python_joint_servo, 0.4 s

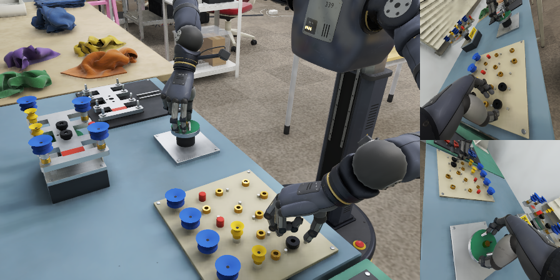R joints 104 23 -123 97 -106 30 -138, 559 -6 67, 0 0 -100, 70 72 0, 57, tips 14 8 124, 24 79 125, 6 82 125, -10 42 56, -22 42 51. L joints 33 56 -18 75 89 -79 -58, 544 431 41, 0 0 -100, -58 82 0, 35, tips 15 -22 124, 24 -72 125, 6 -72 125, -10 -40 66, -21 -39 60. Torso joints 651. Base. Camera 934 791 547, -42 -74 -52, -87 49 1
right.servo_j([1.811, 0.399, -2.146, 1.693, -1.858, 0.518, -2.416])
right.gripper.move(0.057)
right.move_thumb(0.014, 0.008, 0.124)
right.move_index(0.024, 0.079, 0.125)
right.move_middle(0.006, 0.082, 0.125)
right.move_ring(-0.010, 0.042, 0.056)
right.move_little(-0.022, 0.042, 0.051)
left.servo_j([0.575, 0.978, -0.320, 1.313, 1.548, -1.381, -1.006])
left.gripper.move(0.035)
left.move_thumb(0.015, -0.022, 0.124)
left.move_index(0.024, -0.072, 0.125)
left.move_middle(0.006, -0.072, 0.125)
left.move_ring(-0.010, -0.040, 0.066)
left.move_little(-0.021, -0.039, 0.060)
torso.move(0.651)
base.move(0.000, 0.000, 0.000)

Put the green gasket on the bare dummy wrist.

right.servo_j([1.808, 0.397, -2.146, 1.689, -1.854, 0.517, -2.419])
right.gripper.move(0.074)
right.move_thumb(0.015, -0.001, 0.125)
right.move_index(0.024, 0.095, 0.126)
right.move_middle(0.007, 0.095, 0.125)
right.move_ring(-0.010, 0.041, 0.061)
right.move_little(-0.021, 0.041, 0.056)
left.servo_j([0.577, 0.977, -0.321, 1.309, 1.548, -1.382, -1.007])
left.gripper.move(0.036)
left.move_index(0.024, -0.073, 0.125)
left.move_little(-0.020, -0.039, 0.060)
